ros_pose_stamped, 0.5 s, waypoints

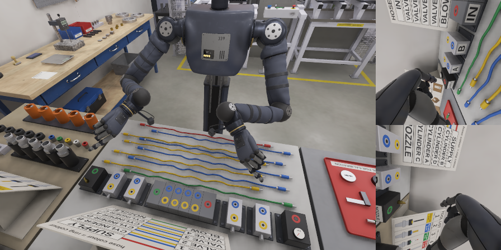R 601 -354 195, 40 -81 -43, 92 34 20, 72, tips 15 -12 123, 15 105 124, 6 44 75, -10 40 67, -21 39 60. L 539 230 121, 3 76 -64, -100 0 -5, 71, tips 15 12 123, 15 -104 124, 6 -44 75, -10 -40 66, -21 -39 60. Base. Camera 940 94 674, -69 -20 -70, -24 97 -4
right_pose: {position: {x: 0.6011, y: -0.3544, z: 0.1950}, orientation: {x: 0.525, y: 0.664, z: -0.228, w: 0.481}}
right_gripper: {position: 0.0717}
right_thumb: {thumb_x: 0.0151, thumb_y: -0.0123, thumb_z: 0.1230}
right_index: {index_x: 0.0149, index_y: 0.1054, index_z: 0.1236}
right_middle: {middle_x: 0.0060, middle_y: 0.0435, middle_z: 0.0747}
right_ring: {ring_x: -0.0097, ring_y: 0.0398, ring_z: 0.0666}
right_little: {little_x: -0.0211, little_y: 0.0388, little_z: 0.0600}
left_pose: {position: {x: 0.5391, y: 0.2302, z: 0.1208}, orientation: {x: -0.650, y: 0.632, z: 0.282, w: 0.314}}
left_gripper: {position: 0.0709}
left_thumb: {thumb_x: 0.0151, thumb_y: 0.0123, thumb_z: 0.1230}
left_index: {index_x: 0.0152, index_y: -0.1037, index_z: 0.1244}
left_middle: {middle_x: 0.0060, middle_y: -0.0436, middle_z: 0.0746}
left_ring: {ring_x: -0.0097, ring_y: -0.0401, ring_z: 0.0662}
left_little: {little_x: -0.0211, little_y: -0.0388, little_z: 0.0600}
base: {forward: 0.0000, left: 0.0000, turn_left: 0.000}

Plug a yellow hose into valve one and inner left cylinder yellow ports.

right_pose: {position: {x: 0.5316, y: -0.3890, z: 0.1208}, orientation: {x: 0.636, y: 0.646, z: -0.274, w: 0.320}}
right_gripper: {position: 0.0718}
right_thumb: {thumb_x: 0.0149, thumb_y: -0.0120, thumb_z: 0.1231}
right_index: {index_x: 0.0148, index_y: 0.1057, index_z: 0.1242}
right_middle: {middle_x: 0.0060, middle_y: 0.0435, middle_z: 0.0746}
right_ring: {ring_x: -0.0098, ring_y: 0.0398, ring_z: 0.0664}
right_little: {little_x: -0.0209, little_y: 0.0388, little_z: 0.0600}
left_pose: {position: {x: 0.5390, y: 0.2302, z: 0.1209}, orientation: {x: -0.650, y: 0.632, z: 0.282, w: 0.314}}
left_gripper: {position: 0.0712}
left_thumb: {thumb_x: 0.0150, thumb_y: 0.0120, thumb_z: 0.1231}
left_index: {index_x: 0.0160, index_y: -0.1057, index_z: 0.1242}
left_middle: {middle_x: 0.0060, middle_y: -0.0436, middle_z: 0.0745}
left_ring: {ring_x: -0.0098, ring_y: -0.0404, ring_z: 0.0662}
left_little: {little_x: -0.0209, little_y: -0.0388, little_z: 0.0600}
